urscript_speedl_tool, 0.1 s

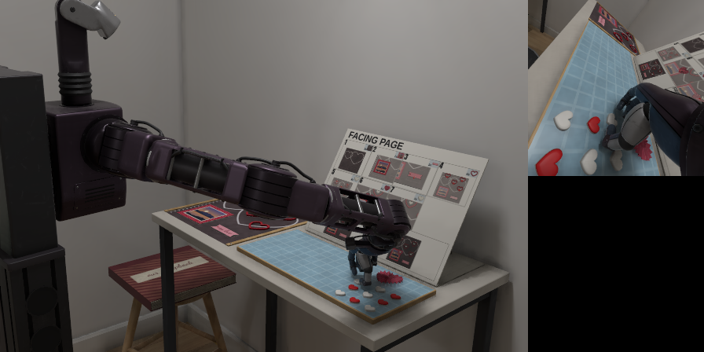R 211 546 1113, -1 100 2, -23 -3 97, 18, tips 14 18 91, 14 61 92, 6 37 63, -8 34 56, -18 33 50. Base. Camera 564, 0 27 96, 100 -1 0

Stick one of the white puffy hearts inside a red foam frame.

speedl(in_tool([-0.004, -0.002, 0.026, 0.00, 0.00, 0.00]), a=5)
rq_move(199)
set_thumb([0.000, 0.000, 0.000])
set_index([0.000, 0.000, 0.000])
set_middle([0.000, 0.000, 0.000])
set_ring([0.000, 0.000, 0.000])
set_little([0.000, 0.000, 0.000])
set_base([0.000, 0.000, 0.00])
